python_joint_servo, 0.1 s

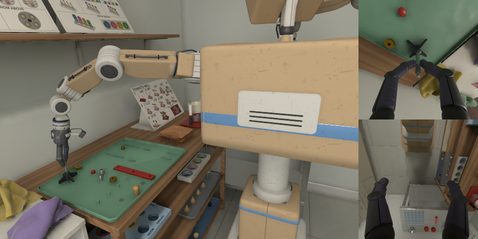R joints 141 -10 -101 90 -68 49 106, 283 15 329, 0 0 -100, 0 100 0, 126, tips 0 -74 146, 0 74 147. L joints 72 130 -132 53 -41 33 66, -245 753 91, -10 12 -99, -79 -61 0, 4, tips 0 10 146, 0 -11 146. Torso joints 544. Base. Camera -716 -43 518, 83 46 -33, 47 -88 -5
right.servo_j([2.453, -0.180, -1.754, 1.568, -1.178, 0.852, 1.844])
right.gripper.move(0.126)
right.move_thumb(0.000, -0.074, 0.146)
right.move_index(0.000, 0.074, 0.147)
left.servo_j([1.254, 2.261, -2.305, 0.920, -0.708, 0.577, 1.155])
left.gripper.move(0.004)
left.move_thumb(0.000, 0.010, 0.146)
left.move_index(0.000, -0.011, 0.146)
torso.move(0.544)
base.move(0.000, 0.000, 0.000)

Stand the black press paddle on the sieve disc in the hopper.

right.servo_j([2.452, -0.179, -1.754, 1.570, -1.178, 0.852, 1.845])
left.servo_j([1.148, 2.295, -2.212, 0.966, -0.738, 0.607, 1.153])
left.gripper.move(0.000)
left.move_thumb(0.000, 0.001, 0.142)
left.move_index(0.000, 0.004, 0.140)
